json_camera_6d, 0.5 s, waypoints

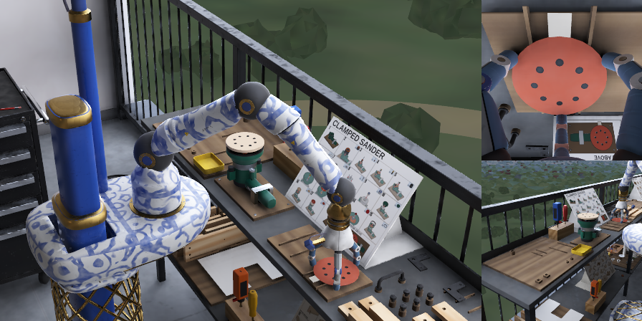R 255 297 2023, -1 86 50, 2 -50 86, 119, tips 0 -67 147, 54 31 147, -63 36 147. Base. Camera 1298, 0 -86 -50
{"arm": {"position": [0.255, 0.297, 2.023], "rotation": [-1.000, -0.016, 0.014, 0.021, -0.504, 0.864], "gripper": 0.119, "thumb": [0.000, -0.067, 0.147], "index": [0.054, 0.031, 0.147], "middle": [-0.063, 0.036, 0.147]}, "base": [0.000, 0.000, 0.000]}

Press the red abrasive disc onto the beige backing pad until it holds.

{"arm": {"position": [0.245, 0.261, 2.025], "rotation": [-1.000, -0.011, 0.010, 0.014, -0.515, 0.857], "gripper": 0.104, "thumb": [0.000, -0.060, 0.148], "index": [0.044, 0.025, 0.148], "middle": [-0.056, 0.032, 0.149]}, "base": [0.000, 0.000, 0.000]}
